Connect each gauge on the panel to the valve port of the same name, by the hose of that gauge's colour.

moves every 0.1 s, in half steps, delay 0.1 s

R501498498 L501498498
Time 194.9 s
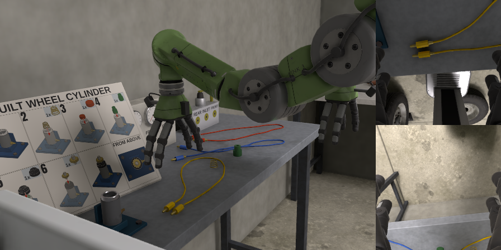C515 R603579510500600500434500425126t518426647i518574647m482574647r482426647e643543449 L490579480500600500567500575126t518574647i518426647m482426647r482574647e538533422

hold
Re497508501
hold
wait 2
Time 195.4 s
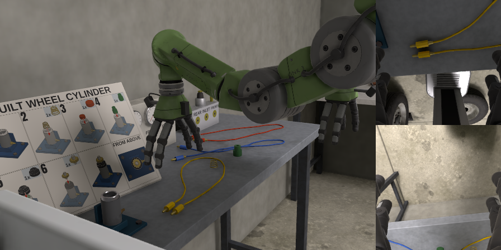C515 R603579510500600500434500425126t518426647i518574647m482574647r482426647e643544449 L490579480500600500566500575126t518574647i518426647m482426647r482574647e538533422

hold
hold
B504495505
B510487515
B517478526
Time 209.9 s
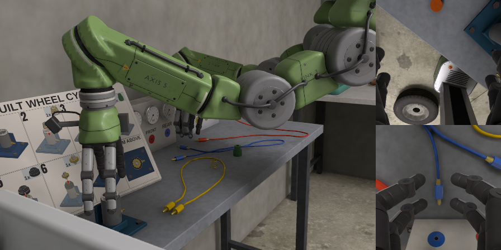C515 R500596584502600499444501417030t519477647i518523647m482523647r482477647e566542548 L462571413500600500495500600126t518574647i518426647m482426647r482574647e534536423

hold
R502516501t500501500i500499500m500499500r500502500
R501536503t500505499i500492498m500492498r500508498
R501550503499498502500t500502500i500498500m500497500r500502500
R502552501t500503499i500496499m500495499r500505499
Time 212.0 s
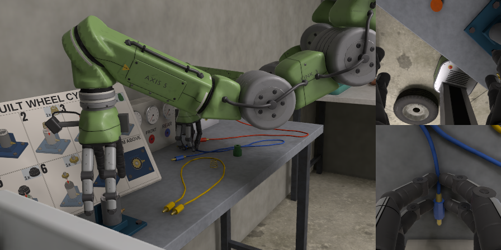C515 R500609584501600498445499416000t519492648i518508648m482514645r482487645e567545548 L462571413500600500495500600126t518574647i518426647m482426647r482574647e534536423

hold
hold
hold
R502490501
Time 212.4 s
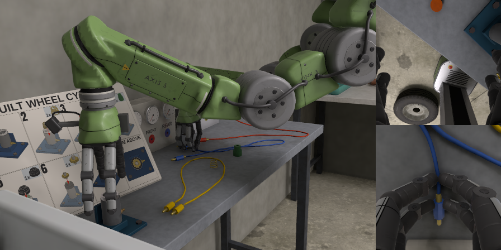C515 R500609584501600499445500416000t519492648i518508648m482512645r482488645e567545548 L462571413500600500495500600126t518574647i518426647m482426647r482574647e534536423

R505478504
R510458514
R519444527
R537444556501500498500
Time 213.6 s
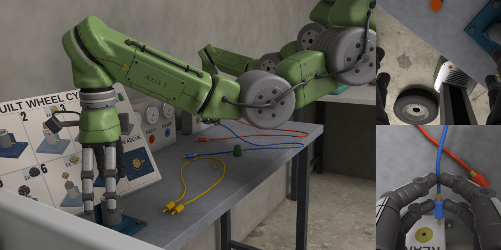C515 R524597624503600500443502418000t519492648i518508648m482512645r482488645e572539565 L462571413500600500495500600126t518574647i518426647m482426647r482574647e534536423

R510510522
R503506509
R502500501502502501500
hold
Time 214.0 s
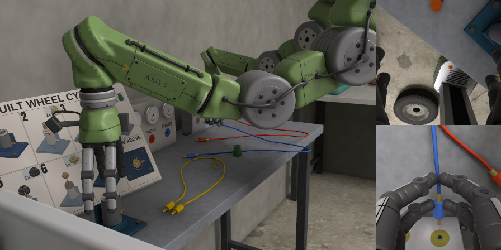C515 R526599629504600501443503418000t519492648i518508648m482512645r482488645e572538568 L462571413500600500495500600126t518574647i518426647m482426647r482574647e534536423

R501498498502500501500
hold
hold
R496496501
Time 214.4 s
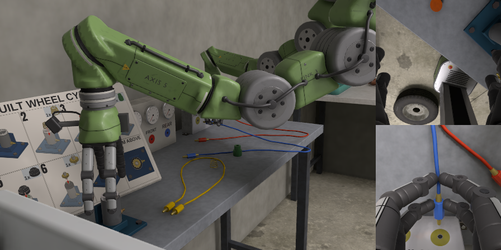C515 R526599629503600502443504418000t519493648i518508648m482512645r482488645e573538568 L462571413500600500495500600126t518574647i518426647m482426647r482574647e534536423

R489494503501500503500
R486494506
R485498508
R484498512
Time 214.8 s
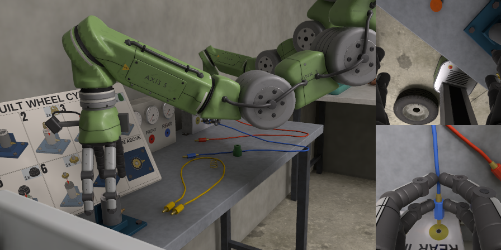C515 R523598631502600502443503418000t519493648i518508648m482512645r482488645e571537569 L462571413500600500495500600126t518574647i518426647m482426647r482574647e534536423

R486498510
R489498509
R489498507
R489496507
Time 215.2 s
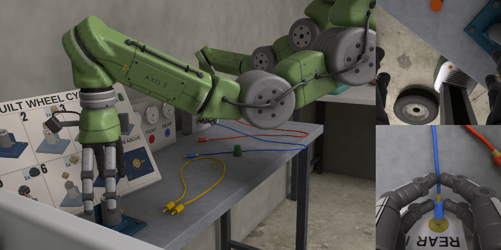C515 R520599633503600502443503418000t519493648i518508648m482512645r482488645e568534572 L462571413500600500495500600126t518574647i518426647m482426647r482574647e534536423

R489496507
R487496508
R486496510502500501500
R484494512
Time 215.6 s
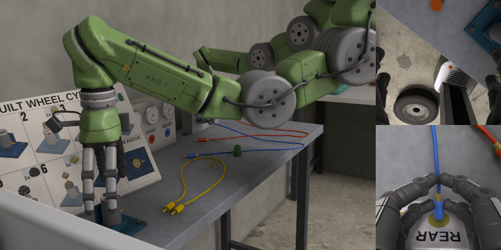C515 R518599634503600502443503418000t519493648i518508648m482512645r482488645e566532574 L462571413500600500495500600126t518574647i518426647m482426647r482574647e534536423

R481492515
R479494514
R479494514
hold
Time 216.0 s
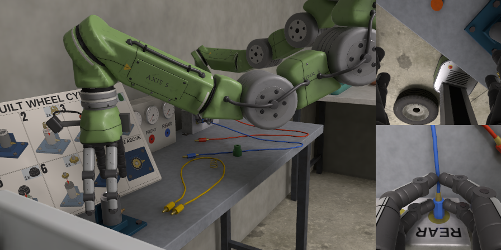C515 R516598635503600502442503418000t519493648i518508648m482512645r482488645e564529576 L463571413500600500495500600126t518574647i518426647m482426647r482574647e534535423

Rt499528483i500462474m500470483r500530483
R489496509t499518489i500473483m500479489r500522489
R494496505t499500496i500496494m500496498r500504498
R497498501t500486499i500513498m500509501r500491501
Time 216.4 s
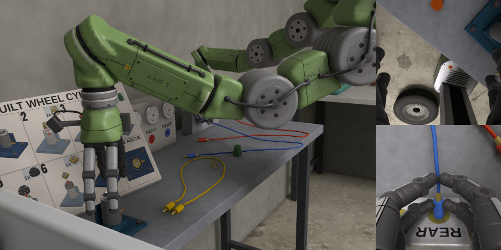C515 R517598635503600502442504418000t519492647i518508648m482512645r482487645e564529576 L463571413500600500495500600126t518574647i518426647m482426647r482574647e533535423

R500498500t500484499i500516499m500512501r500489501
R503500497t500485501i500517501m500513502r500489501
R508498496t500495500i500508501m500506501r500494501
Rm500501501r500499501
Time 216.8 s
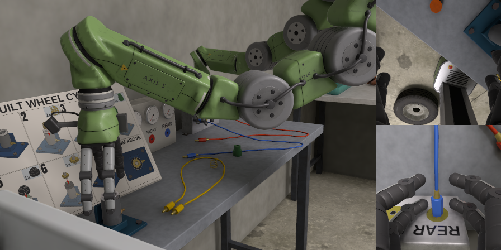C515 R515599636502600503443504418030t519476646i518523646m482524646r482476646e565531575 L461571413500600500495500600126t518574647i518426647m482426647r482574647e533535423

Rm500499500r500501500
Ri500499500
hold
R501492496
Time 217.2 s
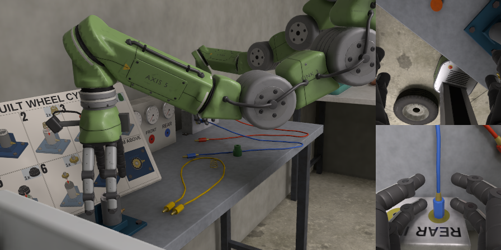C515 R517598635502600503443504418030t519477646i518523647m482523647r482477646e565531575 L462571413500600500495500600126t518574647i518426647m482426647r482574647e534536423

R504480495
R505460483500498500500
R506438462500492500500
R497430436498482499500
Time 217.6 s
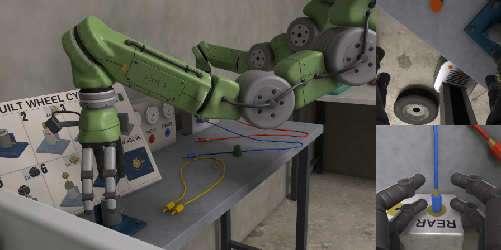C515 R517592633502600503444504417030t519477646i518523647m482523647r482477646e566532573 L462571413500600500495500600126t518574647i518426647m482426647r482574647e534536423

R486438410498470499500
R477456392498460499500
R471472384496452499500
R467486385497448497500
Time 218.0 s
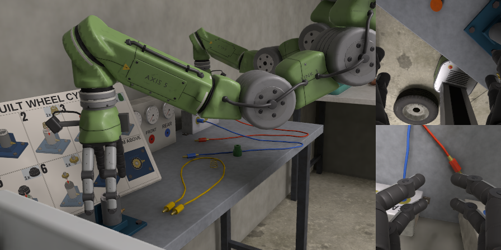C515 R513581613501600503465503406030t519477646i518523647m482523647r482477646e568534562 L462571413500600500495500600126t518574647i518426647m482426647r482574647e534536423

R465496384497446497500
R463504384496446499500
R464512386496446499500
R463524390496448499500
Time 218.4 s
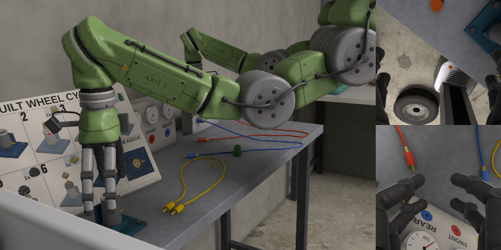C515 R505580588501600502505502400030t519477646i518523647m482523647r482477646e569536550 L462571413500600500495500600126t518574647i518426647m482426647r482574647e534535423

R464538394496448499500
R470548409496450499500
R479552435498456499500
R487546460498466499500
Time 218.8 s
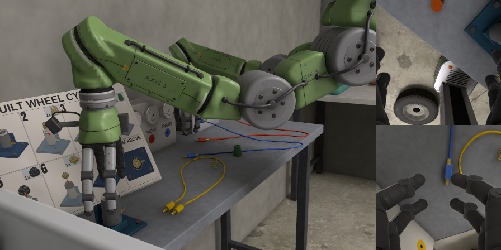C515 R497589567502600501542500409030t519477646i518523647m482523647r482477646e568540541 L462571413500600500495500600126t518574647i518426647m482426647r482574647e534536423

R493534481499478502500
R498518493499488502500
R503506499
R502500501
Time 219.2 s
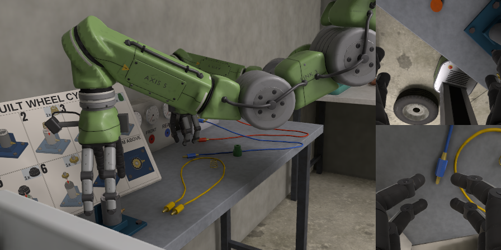C515 R496596563502600501555500417030t519477646i518523647m482523647r482477646e568542539 L462571413500600500495500600126t518574647i518426647m482426647r482574647e534536423

hold
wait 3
R503498503
hold
hold
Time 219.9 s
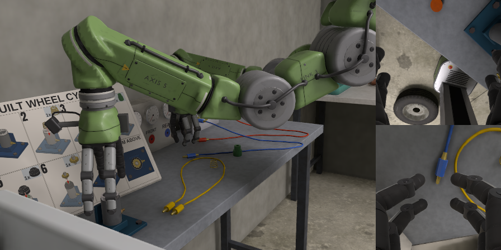C515 R496596563502600501555500416030t519477646i518523647m482523647r482477646e568542539 L462571413500600500495500600126t518574647i518426647m482426647r482574647e534536423

hold
R511502504500502500500t500504500i500495500m500495500r500504500
R523506507500504500500
R538514514500510500500t500504500m500495500r500504500
R547522517500516500500i500497499m500497499r500503499
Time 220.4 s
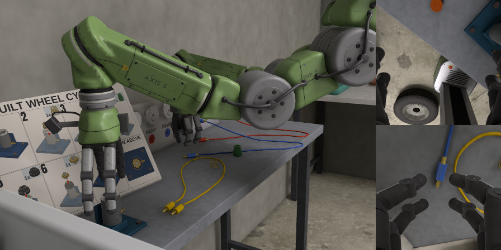C515 R498597564502600501554500416024t519480646i518520647m482520647r482479646e570543539 L462571413500600500495500600126t518574647i518426647m482426647r482574647e534536423

R542534513500520500500t500507498i500490497m500490497r500510497
R531542508500522500500t500501500i500498500m500498500r500501500
R516540503500520500500t500504499i500493498m500493498r500506498
R506534500500518500500t500499502i500502502m500502502r500498502
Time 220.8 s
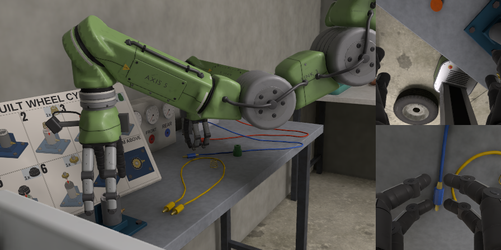C515 R506604567502600501541500409012t519485645i518513645m482513645r482486645e576547538 L462571413500600500495500600126t518574647i518426647m482426647r482574647e534536423

R503524499500512500500t500502501i500498501m500498501r500502501
R503514499500508500500t500503501i500499502m500499502r500501502
R502506501t500505500i500496501m500502501r500504501
Rt500505500i500495500m500501500r500499500
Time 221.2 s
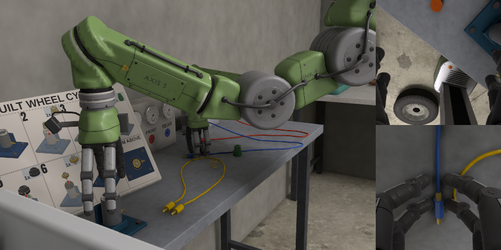C515 R506609567502600500532500405010t519486647i518513646m482514647r482485646e577549538 L462571413500600500495500600126t518574647i518426647m482426647r482574647e534535423

Rt500505500i500494500
Rt500505500i500494499e501490498
Rt500505500i500494500
Rt500506499i500494499
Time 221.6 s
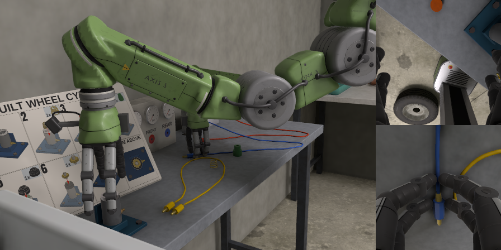C515 R506610567502600501532500405001t519491647i518508647m482515647r482484646e577549538 L462571413500600500495500600126t518574647i518426647m482426647r482574647e534536423

Rt500507499i500493499
Rt500508496i500490495m500492497r500507497
Rt500517491i500476487m500478490r500521491
Rt500526485i500464477m500467482r500532483
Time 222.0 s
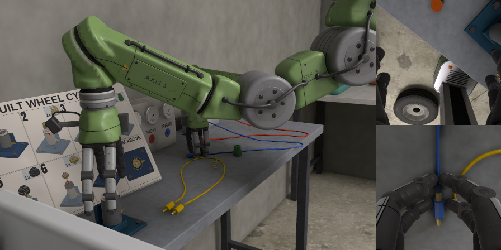C515 R506609567502600501532500405000t519492648i518508648m482515647r482485646e577548538 L462571413500600500495500600126t518574647i518426647m482426647r482574647e534536423

Rt500528483i500462474m500466480r500534481
hold
Rt500525484
R502498501
R502492501
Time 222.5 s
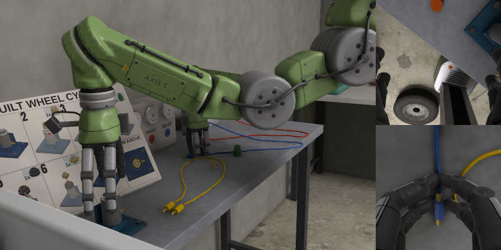C515 R507610567502600501532500405000t519494647i518505647m482513646r482487645e577548538 L462571413500600500495500600126t518574647i518426647m482426647r482574647e534536423

R502482501499502502500
R502466501499508502500
R503452503500516500500
R500438513500528500500
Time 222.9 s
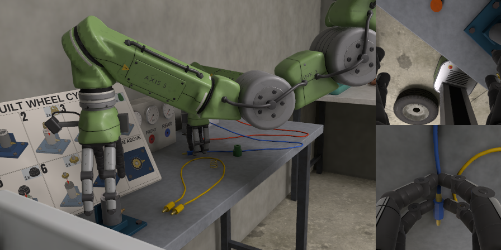C515 R507606567502600500529500404000t519495647i518505647m482513646r482487645e577548538 L462571413500600500495500600126t518574647i518426647m482426647r482574647e534536423

R496436526500540500500
R493454544499550502500
R488478559499558502500
R482500565500560500500
